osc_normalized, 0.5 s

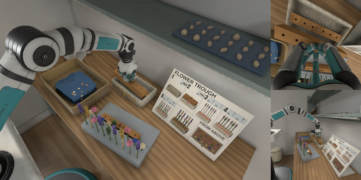R 750 102 167, 11 2 -99, -47 -88 -7, 9, tips 0 -12 145, 12 -4 147, 7 10 146, -7 10 146, -11 -4 147. Base. Camera 294 -403 847, 47 46 -76, 72 -70 2

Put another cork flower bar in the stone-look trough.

[0.039, 0.043, -0.127, -0.026, 0.040, 0.012, 1.00, 0.000, 0.000, 0.000, 0.000, 0.000, 0.000, 0.000, 0.000, 0.000, 0.000, 0.000, 0.000, 0.000, 0.000, 0.000, 0.000, 0.000, 0.000]
